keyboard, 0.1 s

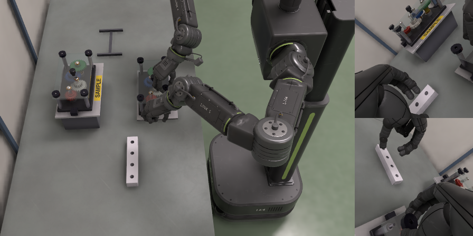R -39 1036 906, 0 100 0, -84 0 -54, 19, tips 12 22 104, 20 53 106, 5 54 105, -9 34 48, -18 34 43. L -63 1020 759, 0 100 0, 99 0 -12, 32, tips 13 -17 105, 20 -61 105, 5 -61 105, -9 -34 55, -18 -33 50. Base. Camera 1173, 0 80 60, 100 0 0

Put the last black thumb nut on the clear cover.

R> x15
